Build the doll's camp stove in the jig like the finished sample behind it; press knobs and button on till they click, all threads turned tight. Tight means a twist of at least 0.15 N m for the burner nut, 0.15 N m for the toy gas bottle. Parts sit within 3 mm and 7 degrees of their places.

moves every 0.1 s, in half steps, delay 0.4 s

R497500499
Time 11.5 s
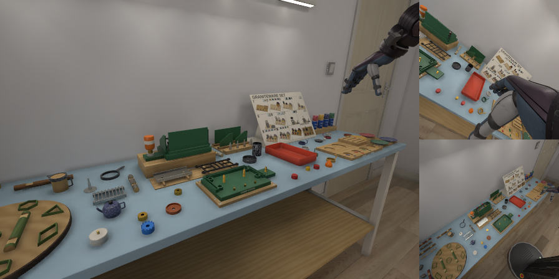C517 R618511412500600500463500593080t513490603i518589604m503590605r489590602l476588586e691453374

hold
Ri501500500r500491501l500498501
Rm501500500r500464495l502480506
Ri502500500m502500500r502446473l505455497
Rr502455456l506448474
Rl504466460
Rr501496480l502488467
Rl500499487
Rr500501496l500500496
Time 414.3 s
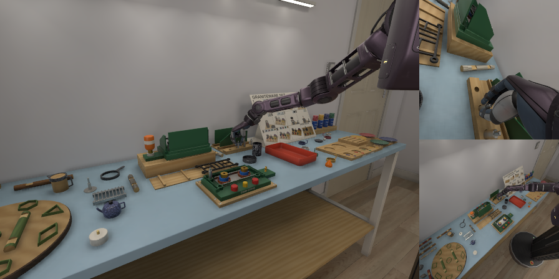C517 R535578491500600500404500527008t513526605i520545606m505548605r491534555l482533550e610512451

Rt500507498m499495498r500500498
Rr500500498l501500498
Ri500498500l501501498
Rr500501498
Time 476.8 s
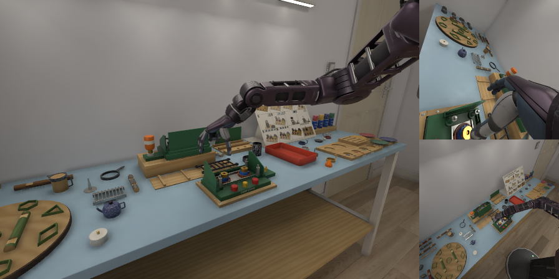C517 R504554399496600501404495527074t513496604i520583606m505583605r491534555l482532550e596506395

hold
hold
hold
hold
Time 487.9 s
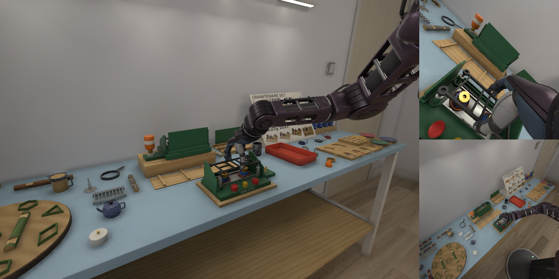C517 R521568408500600501450499587060t513504604i520577606m504577605r491536547l481535543e601515387

hold
R500502500
R500504500501500502500
R499510498499500503500
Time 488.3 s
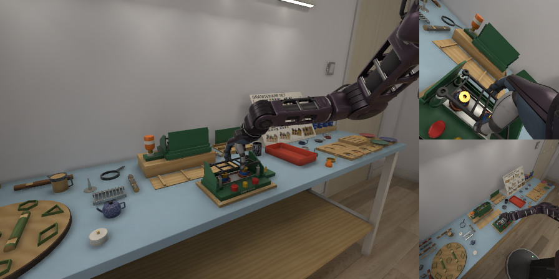C517 R521568408500600501450499587060t512504605i520577606m506577605r491536547l481535543e601515387

R499514498499500503500
R499514498t502516499m500491499
R499510498
hold
R501502497
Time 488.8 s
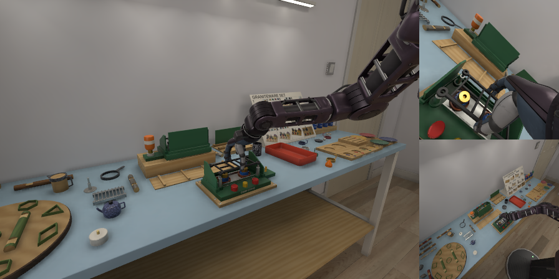C517 R521568408499600501450498587060t512504605i520577606m506577605r491536547l481535543e601515387

hold
hold
hold
hold
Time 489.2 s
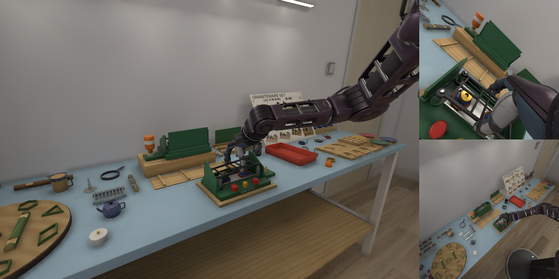C517 R521570408498600501450498587060t513504604i520577606m506577605r491536547l481535543e601516386

hold
R499496498
R499490498
R499486498
R499484498
R499488498
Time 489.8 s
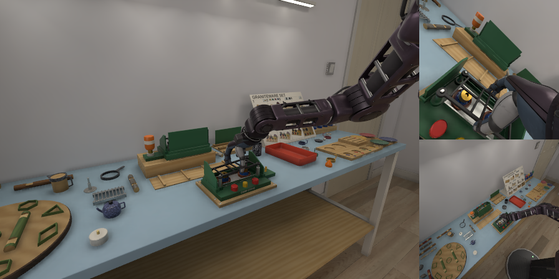C517 R522570408498600501450498587060t513504604i520577606m506577605r491536547l481535543e601516386

hold
hold
hold
hold
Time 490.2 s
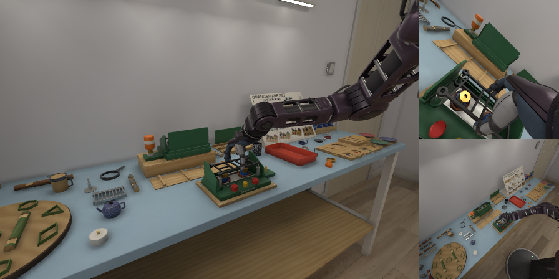C517 R521568408498600501450498587060t513504604i520577606m506577605r491536547l481535543e602515386

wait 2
R500500500
R500502500
R500508500
R500512500
R502512499
R501508497
R499506498
hold
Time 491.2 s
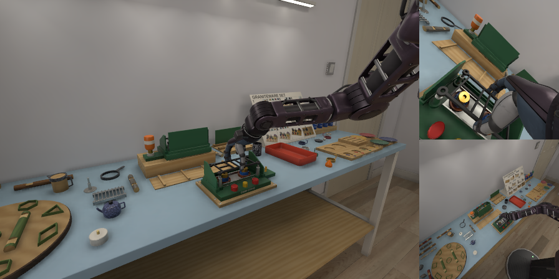C517 R521568408498600501450498587060t513504604i520577606m506577605r491536547l481535543e602515387

R499500498
hold
hold
hold
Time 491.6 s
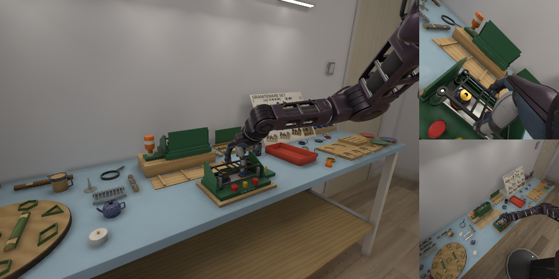C517 R522570408498600501450498587060t513504604i520577606m506577605r491536547l481535543e602516386

hold
R499500498
R499502498
R499504498
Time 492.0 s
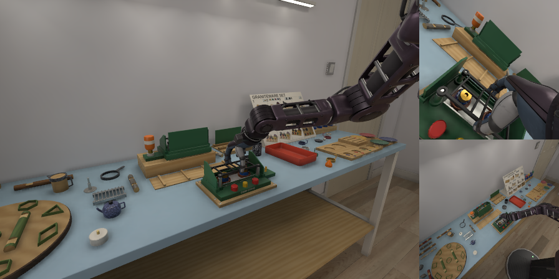C517 R522571408498600501450498587060t513504604i520577606m506577605r491536547l481535543e602516386

R499506498t501512500i499495500m499493500
Rt500504500i500498500m500498500
Rt500499500i500501500m500501500
Rt500497500i500503500m501503500
Rt500495500i500505500m500505500
Rt500490500i500506500m500508500r500499504l501498502
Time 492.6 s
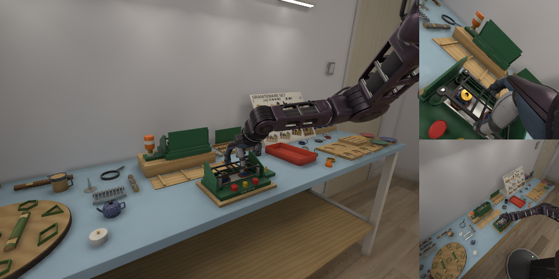C517 R521571408498600501450498587060t513504604i520577606m505577605r491536547l481535543e601516386

Rt500493500i500504500m500505500r500499503l501497503
Rr500498506l500499503
Rr500500503l500499502
Rr500500503l500500502
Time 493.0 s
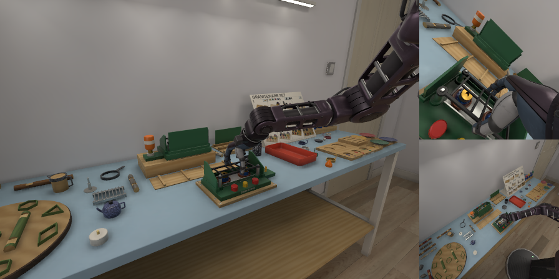C517 R521572408498600501450498587067t513501604i520580606m506580605r491536547l481535543e601516386

Rr500500502
hold
Rr500500502l501500501
Rl501500501
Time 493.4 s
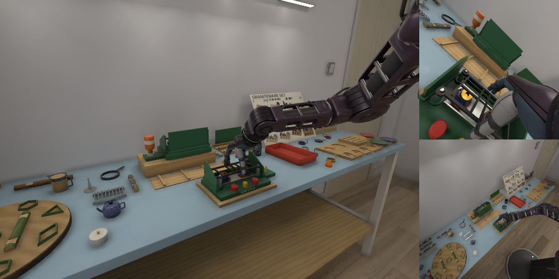C517 R521572408498600501450498587078t513494604i520584606m506585605r491534552l482533546e601516386

R502492499r500500501l501500501
R503478501l500500501
R513462513500502500500t500512500i500489500m500489500l500500502
R530450530500506500500
R553448553500510500500t500511500i500490500m500489500
R572452570499512498500t499510500i500491500m500488500
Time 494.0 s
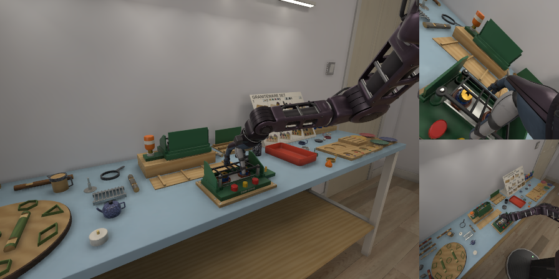C517 R522571408498600501450498587078t513494604i520584606m506585605r491534555l482533548e601516386

R582466582499514498500t499512500i500490500m500488500e560418524
R587484586499514498500t500512500i500491500m500488500
R586502587500514500500t500510500i500488500m500487500
R586518587500514500500t500510500m500494500
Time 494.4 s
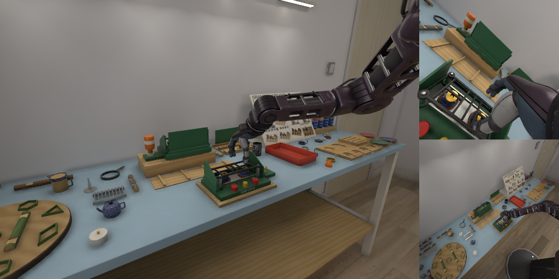C517 R527563414498600501453498588056t513505605i520574606m506574605r491534555l482533550e606510389

R575522575500514500500t500504500i500493500m500494500
R558520557t500505499i500495499m500496499
R535512534502506499500i500496499m500497499
R516504516t501507498i500494498m499496498r500500499l500500499
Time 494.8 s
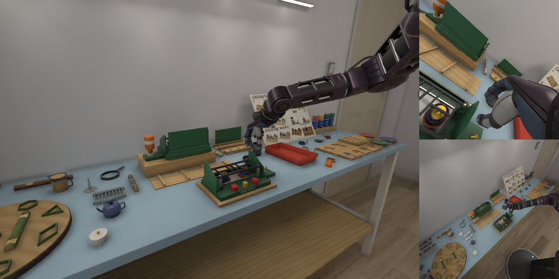C517 R543560430499600500461499592031t513517605i520562606m506560606r491534555l482533550e616496393

Rt500501500i500498500m500499500r500499500l501500500
Rt501505498i499497499m500497499r500500499l500500499
Rt501509498i499496499m500495499r500500498l501500498
Rt500500501i500501500m500500501r500500501l500500501
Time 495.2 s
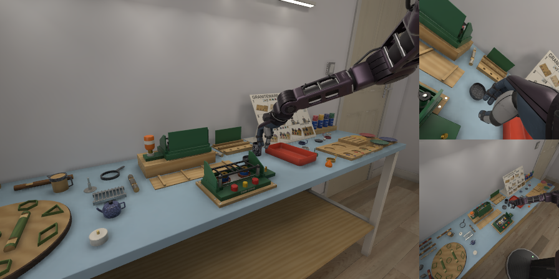C517 R555564442499600500467499594016t513525604i520553605m506553605r491534555l482533550e619492393

Rt500503500i500499500m500499500r500500499l500500499 B501494506
Rt499494502i501504501m500504501r500500502l500500501 B502484517
R500502500 B504472531
Rm500503501 B505463541
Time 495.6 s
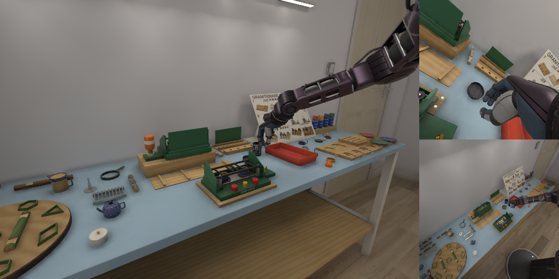C517 R555563442499600501467499595007t513530603i519550604m505550604r491534554l482533549e619492393

B507454550
Rt500499500 B508448557
B509445561
B510445561
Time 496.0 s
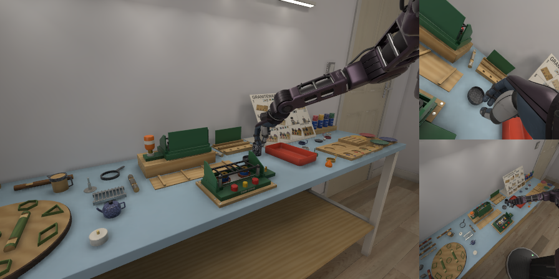C517 R549563447499600501462499593012t513527604i520552605m505552605r491534555l482533550e615492404

B509447559
B508452553
B506459546
B505468536
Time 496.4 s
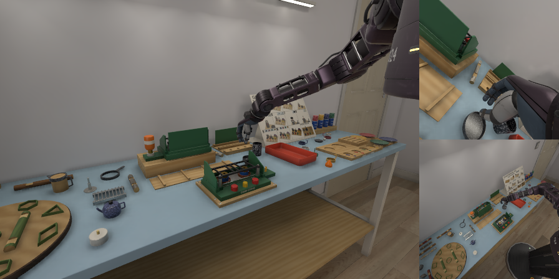C517 R534564459499600501450499586014t513526604i520553605m505553605r491534556l482533550e606492423

B503479523
B502490511
hold
hold
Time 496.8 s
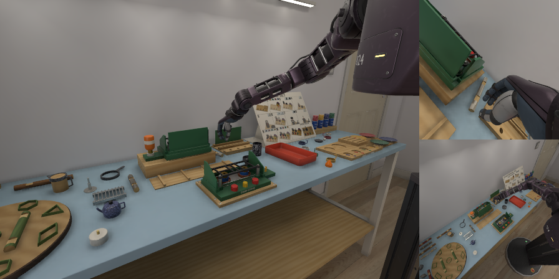C517 R515564469499600500437499577014t513526604i520553605m505553605r491534556l482533550e592492444

hold
hold
hold
hold
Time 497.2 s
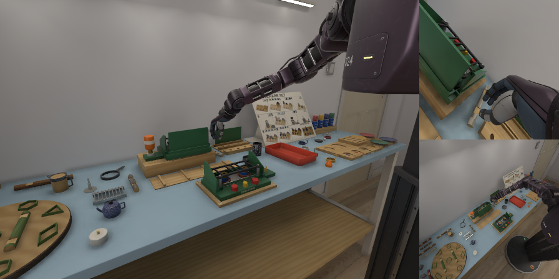C517 R509563471499600501433499575014t513526604i520553605m505553605r491534556l482533550e587492450

hold
R507496510500502500500
R515492529500504500500
R528486559500508500500
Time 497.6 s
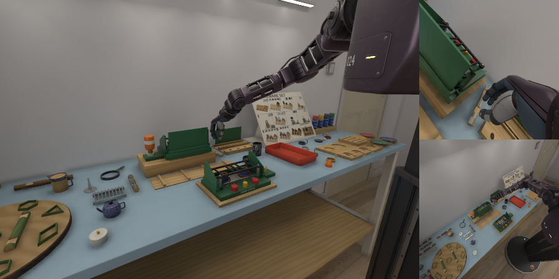C517 R509564471499600500434499575014t513526604i520553605m505553605r491534556l482533550e587492450

R537482579500510500500
R544478593500514500500
R546478597500514500500
R548476598501514497500
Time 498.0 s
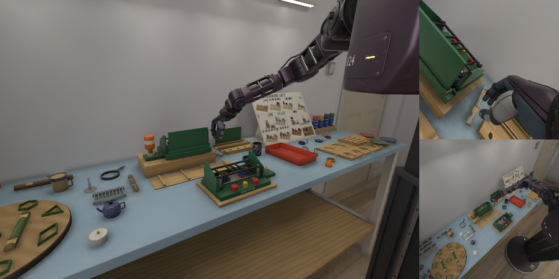C517 R510563473499600500434499575014t513526604i520553605m505553605r491534556l482533550e588491450

R549478600501514497500
R546476597500514500500
R546478592500514500500
R536482570502510499500
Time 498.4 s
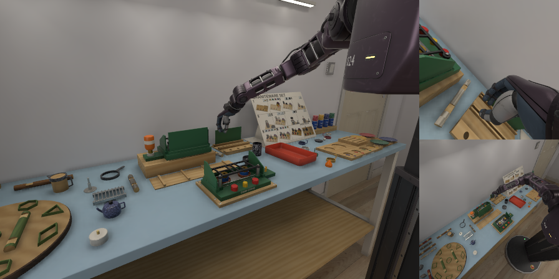C517 R518560489499600500440499580014t513526604i520553605m505553605r491534556l482533550e589484452

R525488548502508499500
R511494524
hold
hold
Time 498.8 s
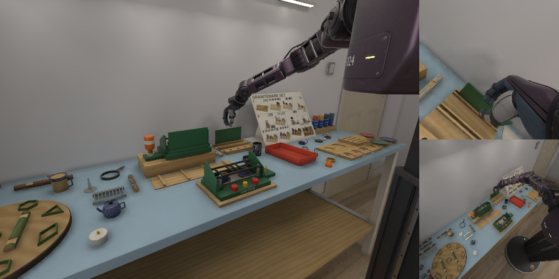C517 R526556508500600499448500585014t513526604i520553605m505553605r491534556l482533550e588483452

R501498497
hold
hold
hold
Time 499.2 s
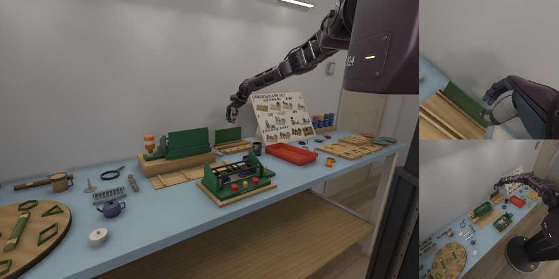C517 R530554515500600500451500587014t513526604i520553605m505553605r491534556l482533550e587485452

hold
hold
R499498496
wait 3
R497502495
R493504493
R490512492
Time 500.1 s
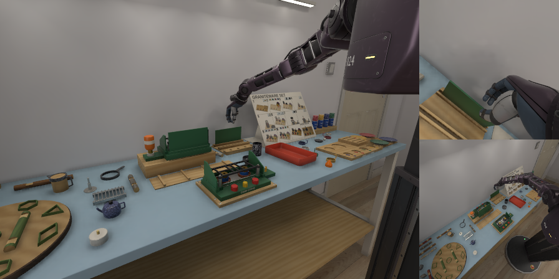C517 R530554515500600500451500587014t513526604i520553605m505553605r491534556l482533550e587485452

R493516493500498500500
R495518493
R497516495
hold
hold
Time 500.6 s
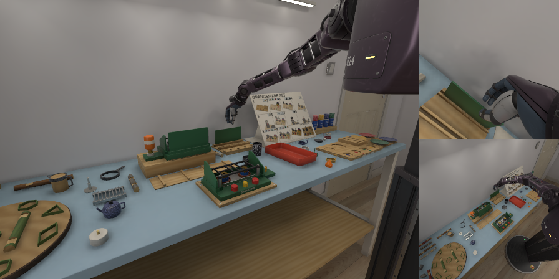C517 R528556514500600500451500587014t513526604i520553605m505553605r491534556l482533550e586486452

hold
hold
hold
hold
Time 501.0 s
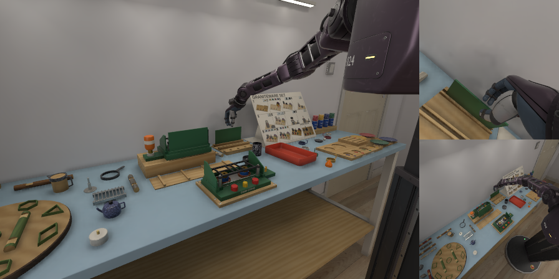C517 R528558514500600500450500586014t513526604i520553605m505553605r491534556l482533550e585489451

hold
R498502504
R495506511
R491516516
R492522513
R495530506
R497532499
R501528497
R501520497
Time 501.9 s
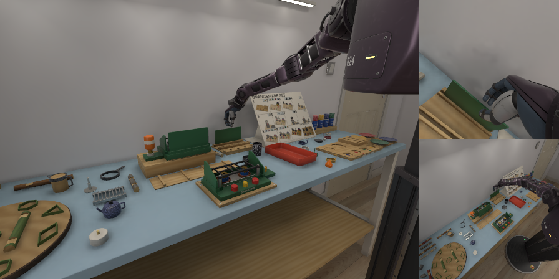C517 R527560517500600500450500586014t513526604i520553605m505553605r491534556l482533550e580494449

R501510497
hold
hold
Rt500505500i500496500m500495500
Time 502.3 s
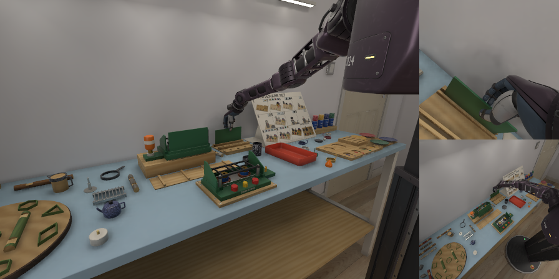C517 R526566517500600500450500586014t513526604i520553605m505553605r491534556l482533550e577497448

hold
Ri500496500m500495500
Rt500504500i500496500m500494500
Rt500504500i500496500m500495500
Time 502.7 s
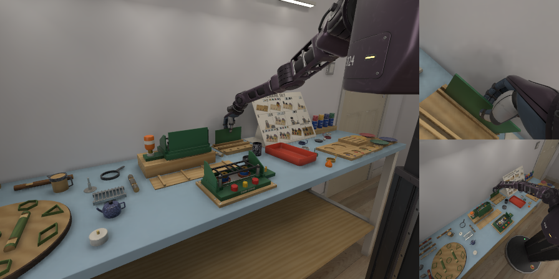C517 R526567517500600500450500586014t513526604i520553605m505553605r491534556l482533550e576499447

Rt500504500i500496500m500494500
Rt500499500i500495500m500499499
Rt501509497i499497499m499495497
Rt503528486i497489494m498487492r500500498l500500499
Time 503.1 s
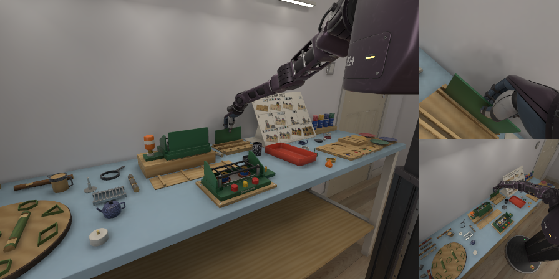C517 R526567517500600500450500586002t513531605i520547605m506546606r491534556l482533550e576499447

Rt507542472i495482489m498480487l501500498
Rt508544467i495479487m497477484r500500497
Rl501501498
Rt508542468r500500498l501500498
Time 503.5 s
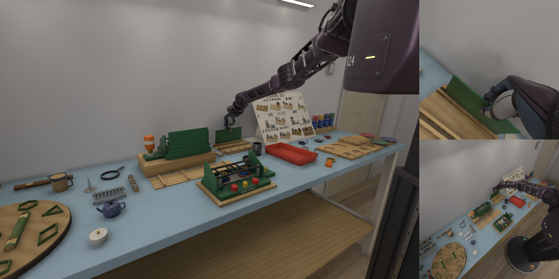C517 R526567517500600500450500586000t513531605i520544605m505544605r491534556l482533550e576499447

Ri495478487r500500498l500500498
Rt508541468r500500498l500500498
hold
Rr500500498l500500498
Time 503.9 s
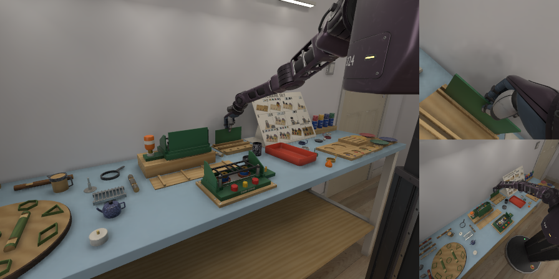C517 R526567517500600500450500586000t513534604i519544605m505544605r492534553l482533547e576499447

hold
hold
Rr500501498l500501499
hold
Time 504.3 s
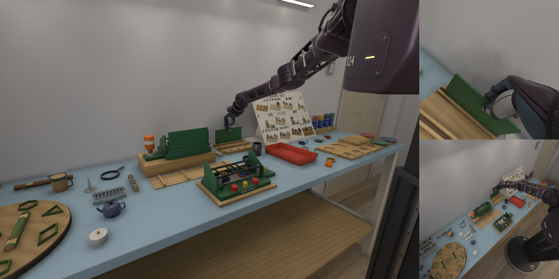C517 R526567517500600500450500586000t513535604i520544605m505544605r492534551l482533545e576499447

hold
hold
Re499510496
Re499518491
Re498524489
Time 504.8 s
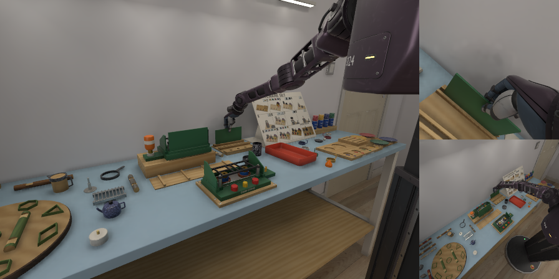C517 R526567517500600500450500586000t513535604i520545605m505544605r492534548l482534543e576499447

Re495522489
Re494522487
Re492522488
R501498494
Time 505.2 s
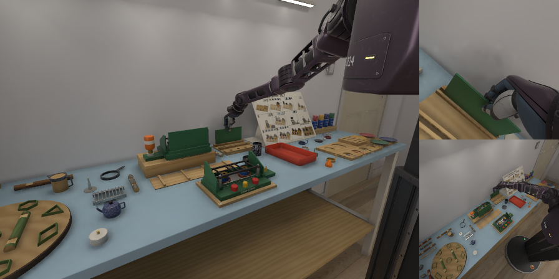C517 R526567517500600500450500586000t513535604i520545605m505544605r492535548l482534543e576500447

hold
hold
hold
R501490497
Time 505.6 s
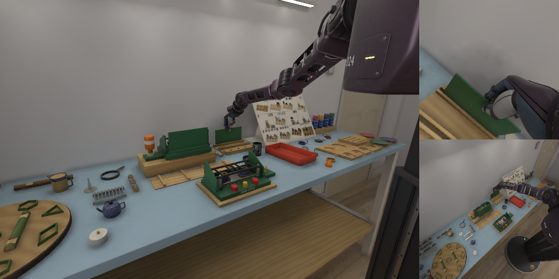C517 R526567517500600500450500587000t513535604i520545605m505544605r492535548l482534543e575504445

R501482497
R501466497
R501452494
R505434489
R510428479t507541470r500501499l500501499
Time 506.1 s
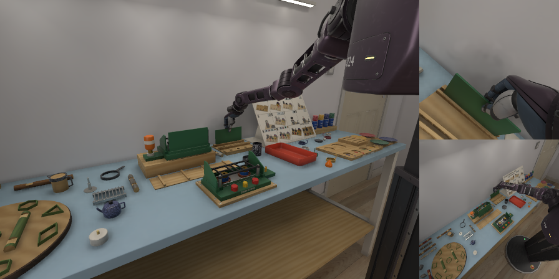C517 R526567517500600500450500586000t513535604i520545605m505544605r492535548l482534543e576505444

R517430457e577464510
R524438435e588464505
R530446419
R530452416
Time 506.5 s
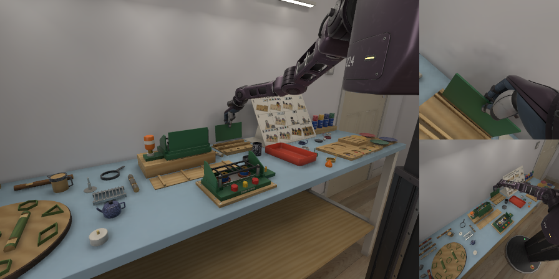C517 R527558517500600500450500587000t513535604i520545605m505544605r492535548l482534543e584500447

R526464432
R519474453
R510486476
hold
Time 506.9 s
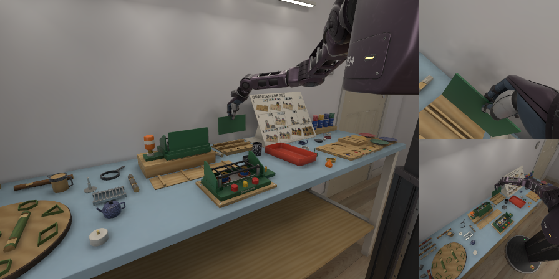C517 R531547505500600501450499586000t513535604i520545605m505544605r492535547l482535542e601495447

hold
hold
hold
hold
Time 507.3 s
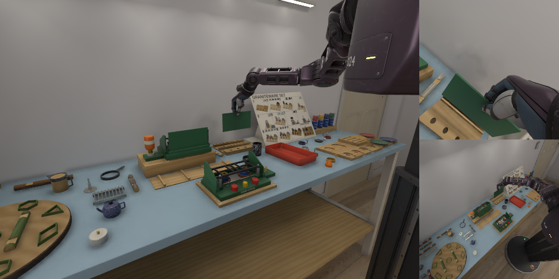C517 R534542497500600501450499586000t513535604i520545605m505544605r492535547l482535542e606496444

hold
R498500497
R498502497
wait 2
R499498498
hold
B500503496
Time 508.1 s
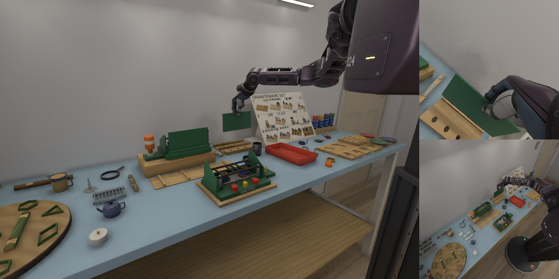C517 R534543497500600500450500586000t513535604i520545605m505544605r492535547l482535542e606496444

B499512485
B498526469
B498540453
B498550441
B498557432
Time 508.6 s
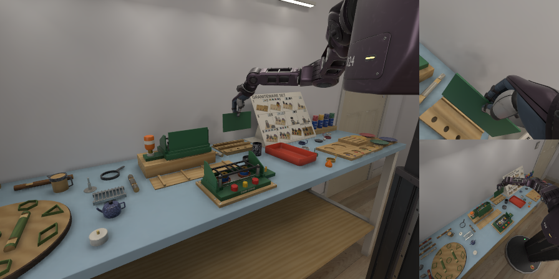C517 R535543497500600500450500587000t513535604i520545605m505544605r492535547l482535542e606496444

B498561427
B498562425
B498559429
B499551438
